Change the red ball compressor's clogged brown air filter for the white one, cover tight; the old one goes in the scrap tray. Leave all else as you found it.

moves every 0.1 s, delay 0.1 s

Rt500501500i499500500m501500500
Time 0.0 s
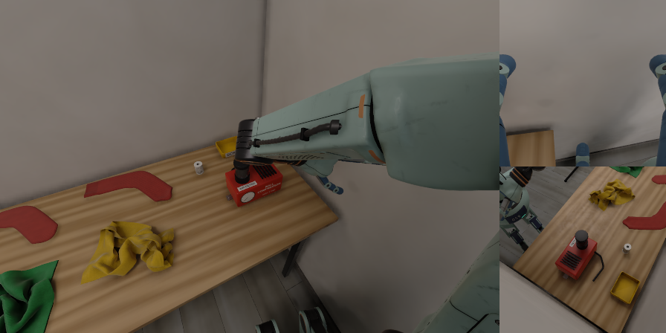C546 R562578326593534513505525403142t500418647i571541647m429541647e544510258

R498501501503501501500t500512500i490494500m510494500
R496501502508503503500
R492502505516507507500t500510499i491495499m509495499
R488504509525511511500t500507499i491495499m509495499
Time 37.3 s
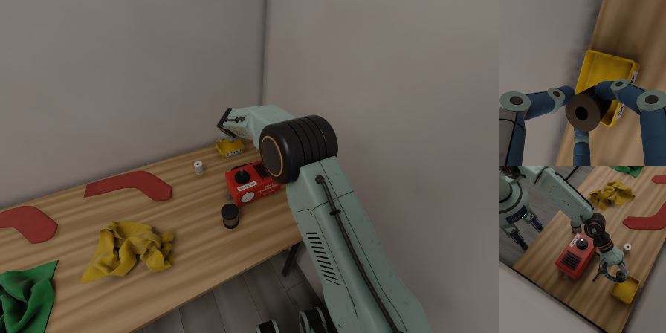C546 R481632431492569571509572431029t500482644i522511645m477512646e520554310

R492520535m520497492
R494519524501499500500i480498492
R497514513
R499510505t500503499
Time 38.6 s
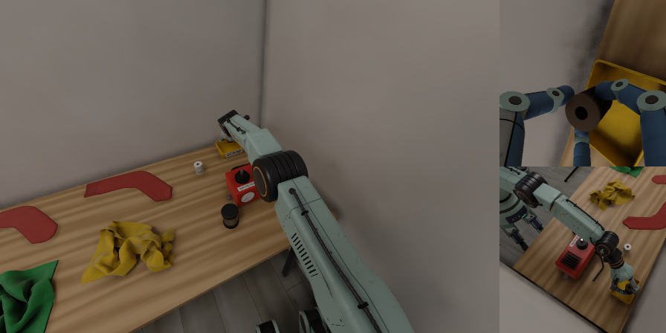C546 R478644443490572569512570429030t500481644i522512645m477512646e517582321

R500521496497499499500
R500518498t500502499
R501512499
R500506500i485498495m516498494
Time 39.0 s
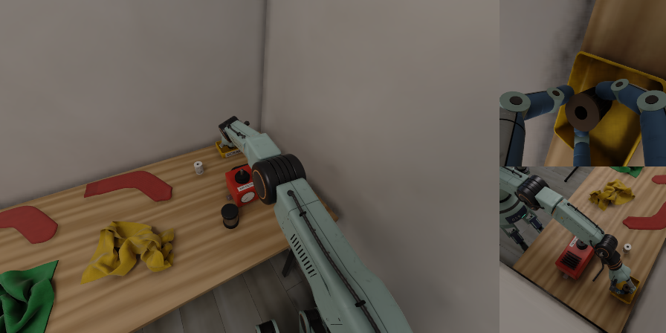C546 R478652441490574566514567427030t500481645i522512645m477512646e517586321

R500503500500500499500t500501500i495500498m506499498
Rt500499500i501501500m499501500
Rt500497500i502502500m498502500
Rt500495500i504503500m496503500
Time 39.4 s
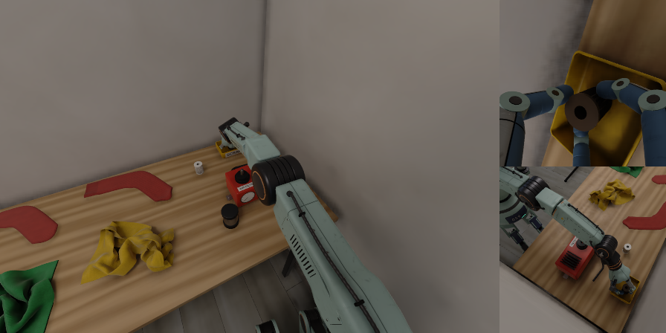C546 R478653441491574566515567427033t500480645i523512645m475512646e517587322

Rt500487501i508506501m492506501
Rm493505501
Rt500492501i503503501m498502501
hold
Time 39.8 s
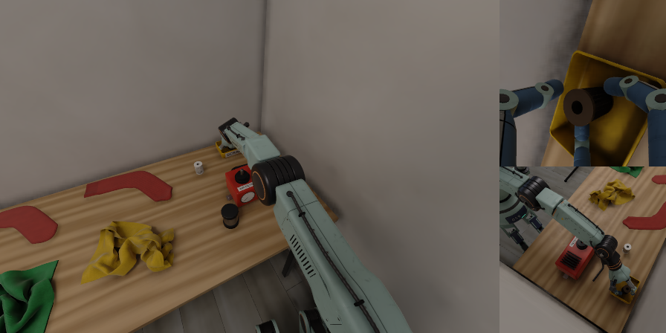C546 R478653441491574566515567427051t500469646i530517646m469517646e517587322

R500499500
R500496500t500499500m501500500
R500489500
R500482500
R497476496
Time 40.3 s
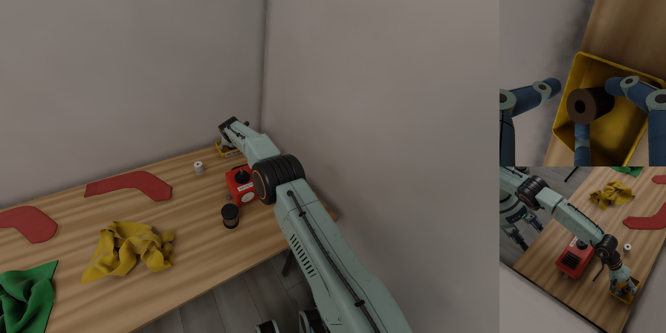C546 R479651441491574566515567427053t500466646i530518647m470517647e517585321

R493474491t500498500i502501500m498501500
R486477482501499501500
R479484472502499501500
R473492462502499501500
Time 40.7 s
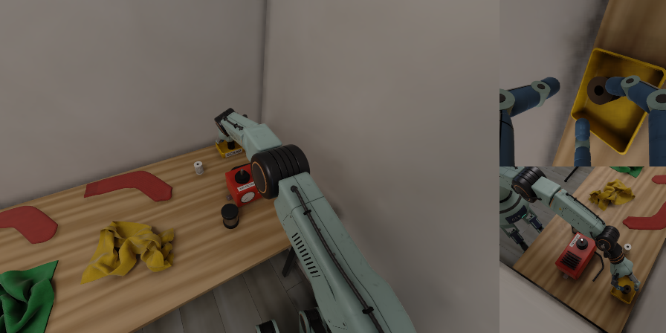C546 R475641437490574567515568428056t500464646i531518647m468518647e516574318

R468499456502498502500
R466503454502498502500
R466504453502498501500
R466504453503498501500
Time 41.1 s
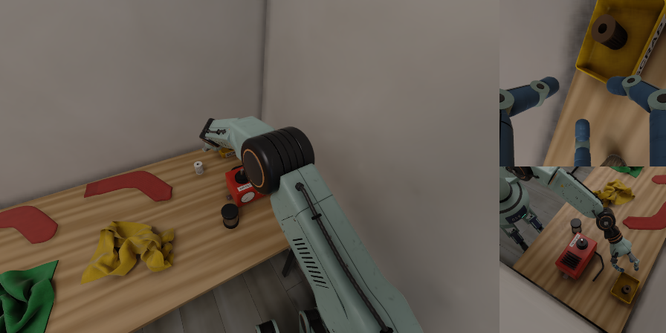C546 R462639420486571569515571431058t500463646i532519647m468518647e511558309

R468504457503499502500
R474506465502499502500
R481508473501499501500
R488507484
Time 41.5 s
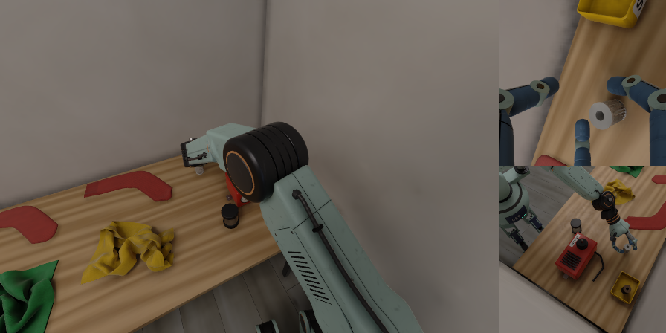C546 R448641401484567572515574434058t500463646i532519647m468518647e506552301

R494505492
R498503497
hold
hold
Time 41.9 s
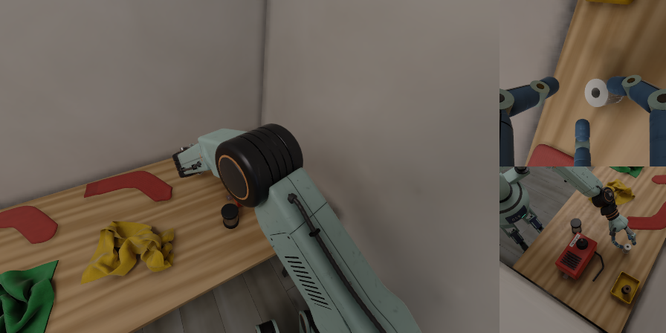C546 R445643396483567572515574435058t500463646i532519647m468518647e504551299

hold
R501504502
R501508503
R501513504
R501517505
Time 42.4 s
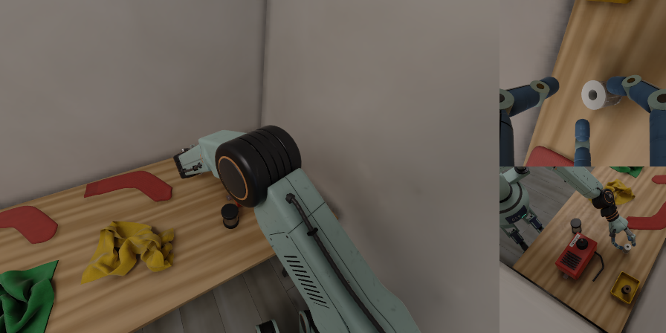C546 R445646397483567572515574435058t500463646i532519647m468518647e503553300

R501518506
R500517506
R499512504
R499507502t500504500i496497500m505497500
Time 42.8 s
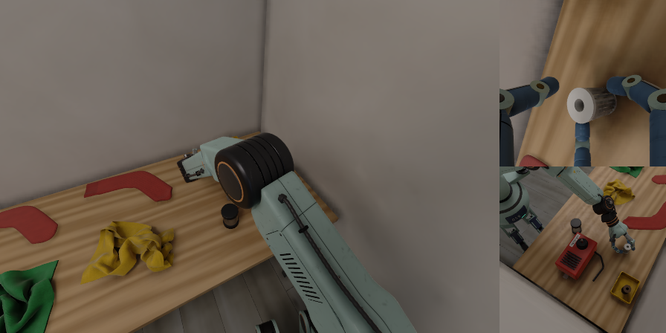C546 R445653400483567572515574435058t500463646i532519647m468518647e502558303

R500503501
Rt500504500i496497500m505497500
Rt500504501i495498500m505497500
Rt500504501i495498500m505497500
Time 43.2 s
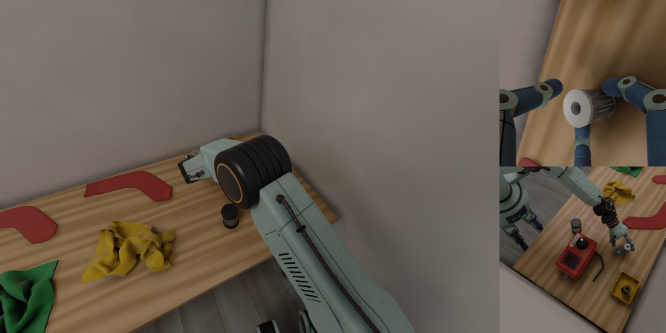C546 R445654400483567572515574435047t500468646i528516647m473515647e502560303

Rt500505500i495498500m505497500
Rt500506500i496497500m505497500
Rt500506500i500500499m501500500
Rt500501499i497499499m504499498
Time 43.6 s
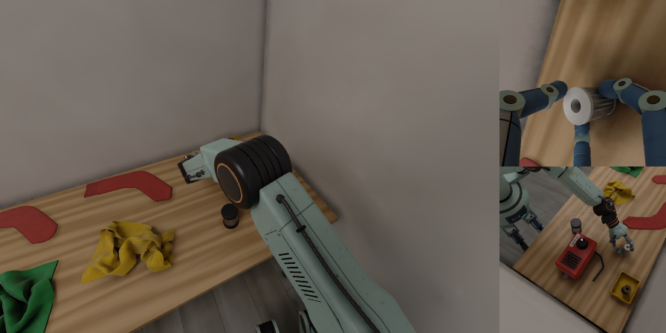C546 R445654400483567572515574435038t500473647i525514647m476513648e502560303

Rt500504498i492496498m508496497
R500499500t500506497i489493496m511493495
R500496500i489494496m510494496
R501491499i490496496m510496496
